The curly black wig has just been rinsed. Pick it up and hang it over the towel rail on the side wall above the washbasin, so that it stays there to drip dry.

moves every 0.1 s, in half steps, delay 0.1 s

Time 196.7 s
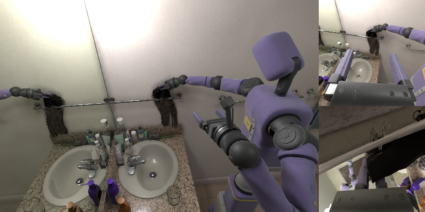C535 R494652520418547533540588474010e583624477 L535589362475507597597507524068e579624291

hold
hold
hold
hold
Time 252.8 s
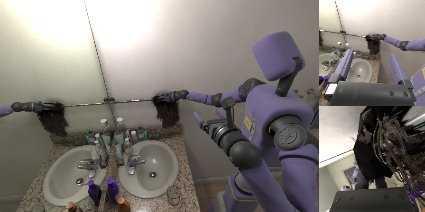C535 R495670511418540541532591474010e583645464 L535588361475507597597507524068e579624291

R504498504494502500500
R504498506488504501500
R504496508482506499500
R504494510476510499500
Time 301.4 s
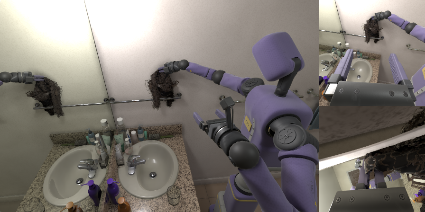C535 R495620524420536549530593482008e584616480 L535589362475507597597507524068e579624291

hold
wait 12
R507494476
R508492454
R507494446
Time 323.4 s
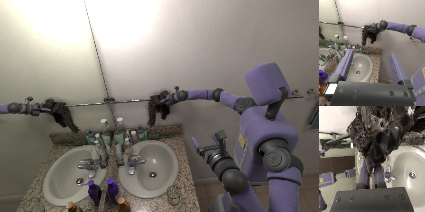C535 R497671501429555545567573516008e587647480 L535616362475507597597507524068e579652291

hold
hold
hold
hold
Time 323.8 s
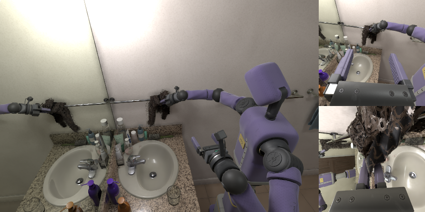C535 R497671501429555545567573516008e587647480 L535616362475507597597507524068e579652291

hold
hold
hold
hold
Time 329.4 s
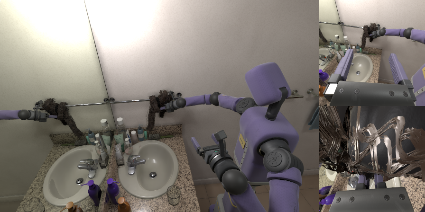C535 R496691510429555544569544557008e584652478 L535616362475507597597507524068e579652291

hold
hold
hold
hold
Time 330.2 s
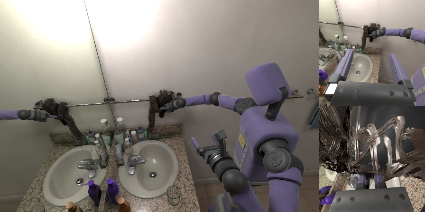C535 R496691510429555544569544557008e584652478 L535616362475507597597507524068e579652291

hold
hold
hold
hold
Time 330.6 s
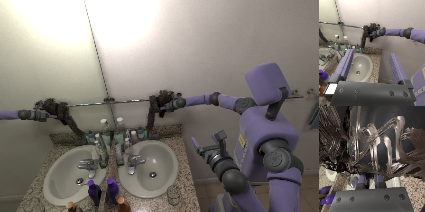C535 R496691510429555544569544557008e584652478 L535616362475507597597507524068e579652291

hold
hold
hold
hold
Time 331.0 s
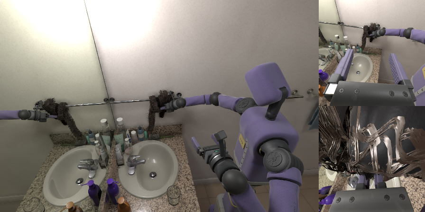C535 R496691510429555544569544557008e584652478 L535616362475507597597507524068e579652291

hold
hold
hold
hold
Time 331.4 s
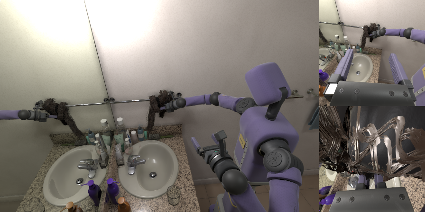C535 R496691510429555544569544557008e584652478 L535616362475507597597507524068e579652291

hold
hold
hold
hold
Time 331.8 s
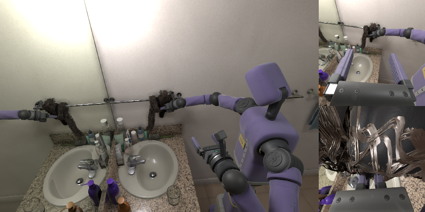C535 R496691510429555544569544557008e584652478 L535616362475507597597507524068e579652291

hold
hold
hold
hold
hold
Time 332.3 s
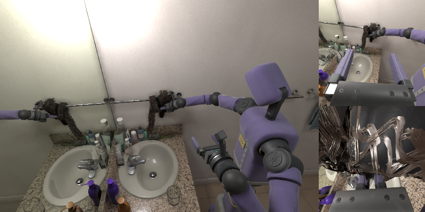C535 R496691510429555544569544557008e584652478 L535616362475507597597507524068e579652291

hold
hold
hold
hold
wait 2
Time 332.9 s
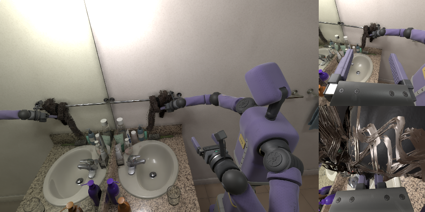C535 R496691510429555544569544557008e584652478 L535616362475507597597507524068e579652291

hold
hold
hold
hold
hold
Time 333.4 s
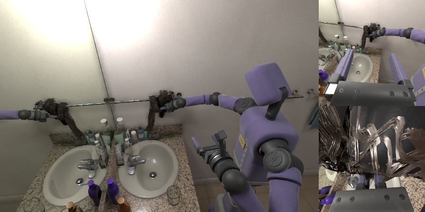C535 R496691510429555544569544557008e584652478 L535616362475507597597507524068e579652291

hold
hold
hold
R502492500500502502500
R502488500498504502500
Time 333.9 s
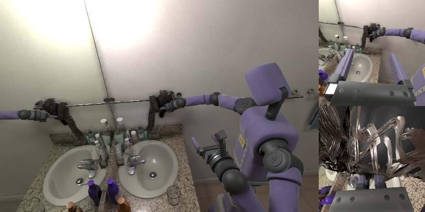C535 R496691510429555544569544557008e584652478 L535616362475507597597507524068e579652291

R504486500496506502500
R504482502496508502500
R504482502496508502500
R504486502498506502500
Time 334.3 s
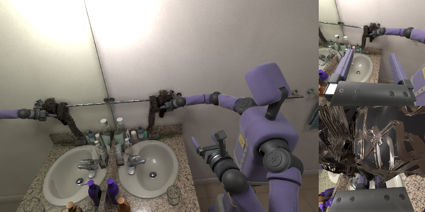C535 R496688511430555546571546553008e584651478 L535616362475507597597507524068e579652291

R504490500
hold
hold
hold
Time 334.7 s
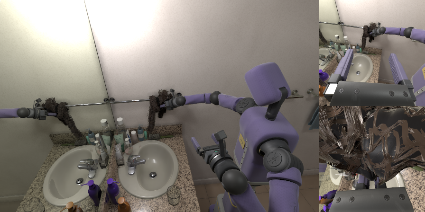C535 R496687511431555547572547550008e584651478 L535616362475507597597507524068e579652291

hold
hold
R502498500
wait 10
R504490496494504504500
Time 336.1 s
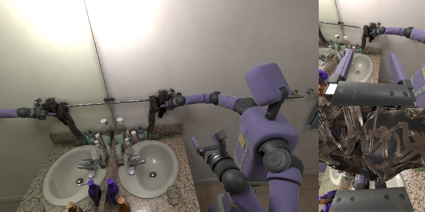C535 R496687511431555547572547551008e584651478 L535616362475507597597507524068e579652291

R504480492488508509500
R503470488483512511500
R503462488481516513500
R503458488479516515500
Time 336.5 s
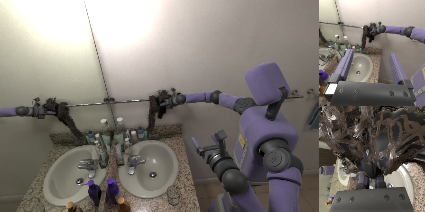C535 R496682510431555547572557540008e585650479 L535616362475507597597507524068e579652291

R504456490477516517500
R504458496477518517500
R504462502477518517500
R504464510477518517500
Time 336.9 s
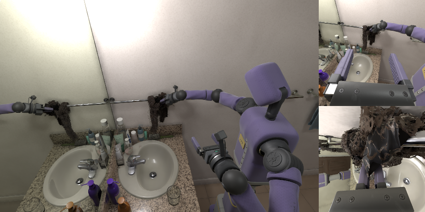C535 R496673509430555546568570520008e586648480 L535616362475507597597507524068e579652291

R505464516479518517500
R505468520479518517500
R505472524479518517500
R505476530479518517500
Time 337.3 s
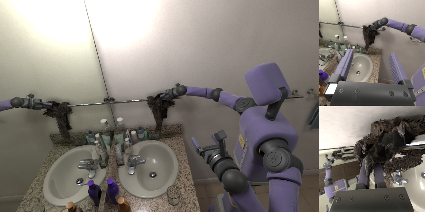C535 R497667513430554546560580498008e586646480 L535616362475507597597507524068e579652291

R506480532481516515500
R503486528485512511500
R503490520488510509500
R504492510
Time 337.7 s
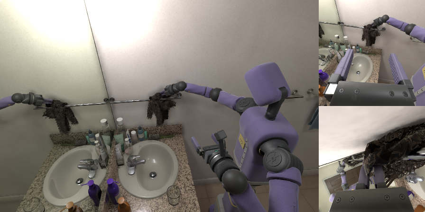C535 R497663520429554546551584480008e584645479 L535616362475507597597507524068e579652291

hold
hold
hold
hold
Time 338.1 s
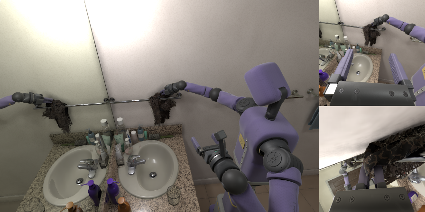C535 R497663521429553547550584478008e583645479 L535616362475507597597507524068e579652291

hold
hold
hold
hold
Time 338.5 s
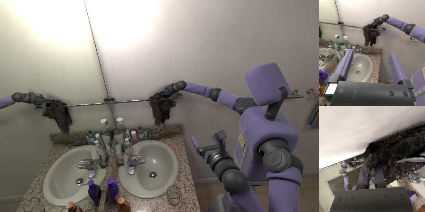C535 R497663521429554547550584478008e583645479 L535616362475507597597507524068e579652291

hold
hold
hold
hold
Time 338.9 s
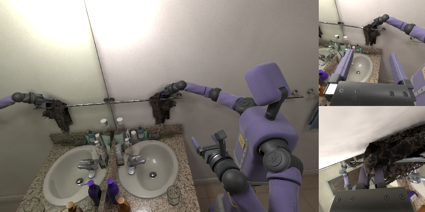C535 R497663521429554547550584478008e583645479 L535616362475507597597507524068e579652291

hold
hold
hold
hold
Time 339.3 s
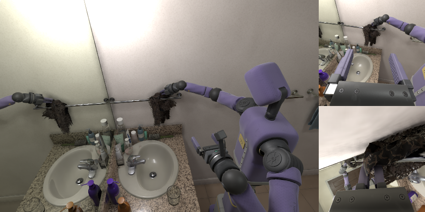C535 R497663521429554547550584478008e583645479 L535616362475507597597507524068e579652291

hold
hold
hold
hold
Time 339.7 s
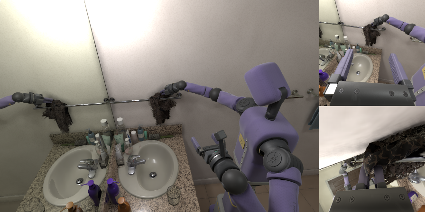C535 R497663521429554547550584478008e583645479 L535616362475507597597507524068e579652291

hold
hold
hold
hold
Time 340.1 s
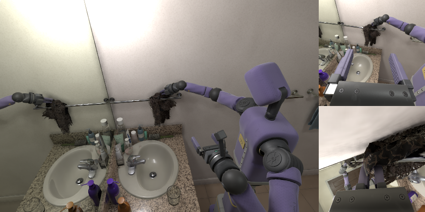C535 R497663521429554547550584478008e583645479 L535616362475507597597507524068e579652291

hold
hold
hold
hold
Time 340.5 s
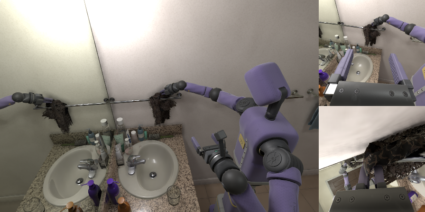C535 R497663521429554547550584478008e583645479 L535616362475507597597507524068e579652291

hold
hold
hold
hold
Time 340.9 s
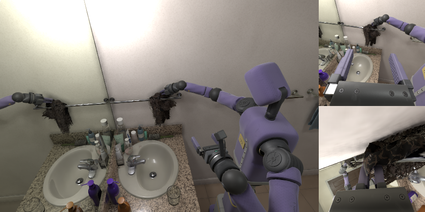C535 R497663521429554547550584478008e583645479 L535616362475507597597507524068e579652291

hold
hold
hold
hold
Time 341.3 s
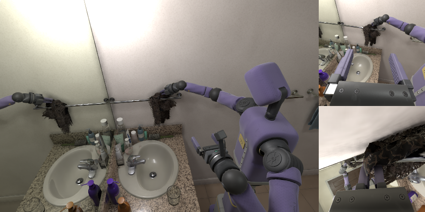C535 R497663521429554547550584478008e583645479 L535616362475507597597507524068e579652291

hold
hold
hold
hold
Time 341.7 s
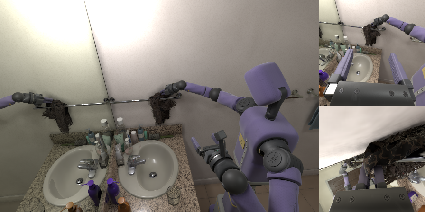C535 R497663521429554547550584478008e583645479 L535616362475507597597507524068e579652291

hold
hold
hold
hold
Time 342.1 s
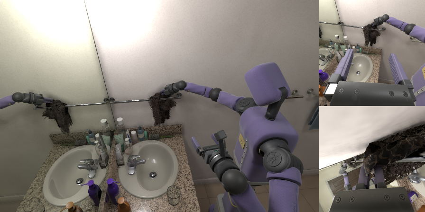C535 R497663521429554547550584478008e583645479 L535616362475507597597507524068e579652291

hold
hold
hold
hold
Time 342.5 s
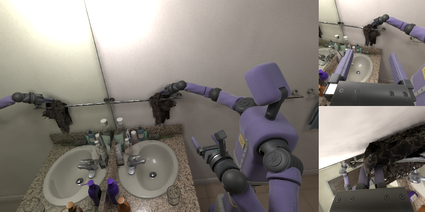C535 R497663521429554547550584478008e583645479 L535616362475507597597507524068e579652291

hold
hold
hold
hold
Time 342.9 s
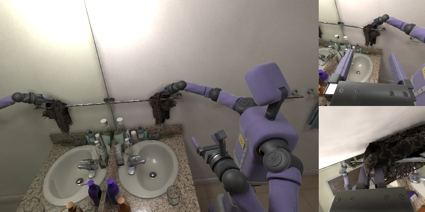C535 R497663521429554547550584478008e583645479 L535616362475507597597507524068e579652291

hold
hold
hold
hold
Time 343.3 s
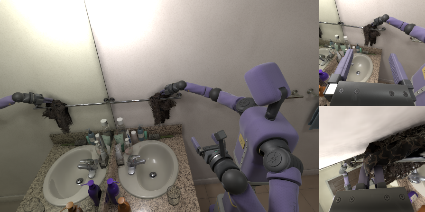C535 R497663521429554547550584478008e583645479 L535616362475507597597507524068e579652291

hold
hold
hold
R505502488504498498500
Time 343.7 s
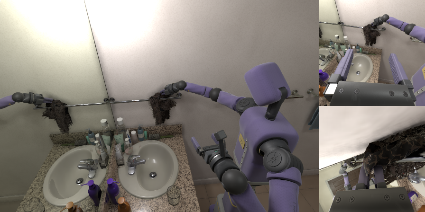C535 R497663521429554547550584478008e583645479 L535616362475507597597507524068e579652291

R505506480508494496500
R505508474512492493500
R507510470514490491500
R506514468515488489500
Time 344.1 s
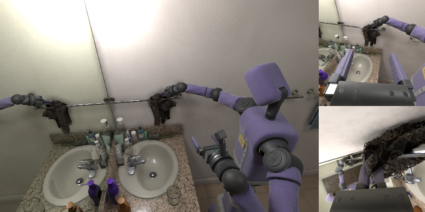C535 R497665517429553547554583486008e585646480 L535616362475507597597507524068e579652291

R505520470515486487500
R505522476517486487500
R505524478517486487500
R505524480515486487500
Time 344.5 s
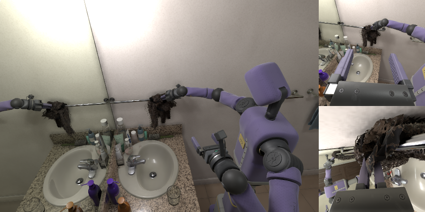C535 R498670512430554546562579503008e587646480 L535616362475507597597507524068e579652291

R503526484515486487500
R504526490515488487500
R504524492515488487500
R504522496515488487500
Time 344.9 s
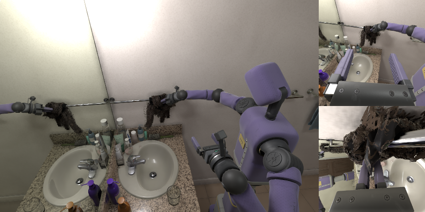C535 R498676509430555546568571518008e587648480 L535616362475507597597507524068e579652291

R504520498515488489500
R504518498513488489500
R504516496510490492500
hold
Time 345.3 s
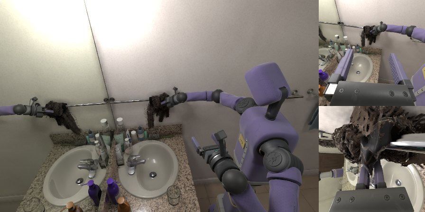C535 R498680509431556545571562531008e587649480 L535616362475507597597507524068e579652291

R504502498502500498500
hold
hold
hold
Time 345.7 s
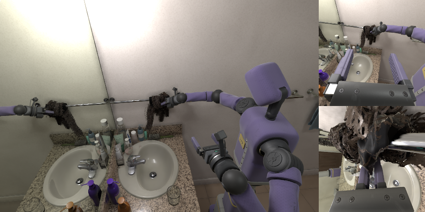C535 R498681509431557546572561533008e586649479 L535616362475507597597507524068e579652291

hold
hold
hold
hold
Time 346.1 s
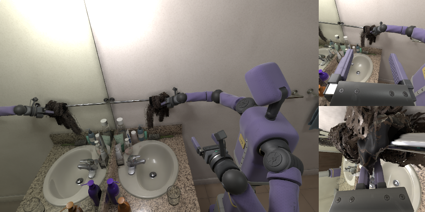C535 R498681509431557546572561533008e586649479 L535616362475507597597507524068e579652291

hold
hold
hold
hold
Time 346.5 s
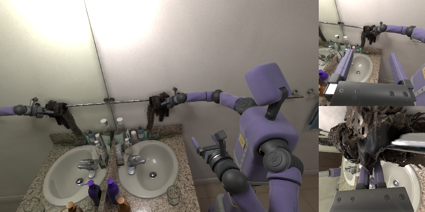C535 R498681509431557546572561533008e586649479 L535616362475507597597507524068e579652291

hold
hold
hold
hold
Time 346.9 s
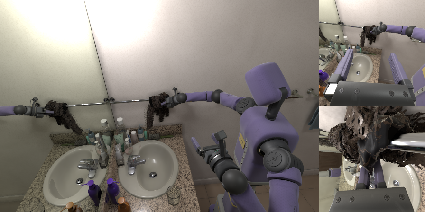C535 R498681509431557546572561533008e586649479 L535616362475507597597507524068e579652291

hold
hold
hold
hold
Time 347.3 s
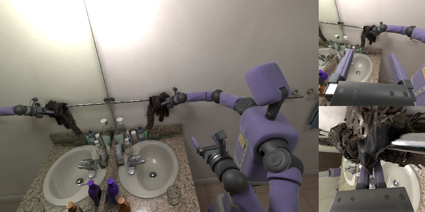C535 R498681509431557546572561533008e586649479 L535616362475507597597507524068e579652291

hold
hold
hold
hold
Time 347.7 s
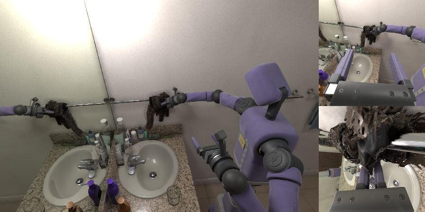C535 R498681509431557546572561533008e586649479 L535616362475507597597507524068e579652291

hold
hold
hold
hold
